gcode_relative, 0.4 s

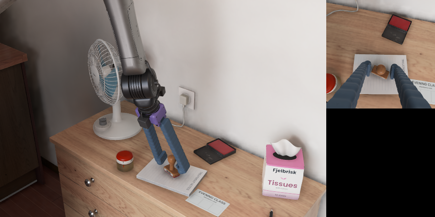R 74 -730 863, 25 -34 -91, -82 -58 -1, 66. Camera -1059 -300 1748, 83 -29 -48, -33 -94 0

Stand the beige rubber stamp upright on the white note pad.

G91 G1 X-1.5 Y1.8 Z27.4
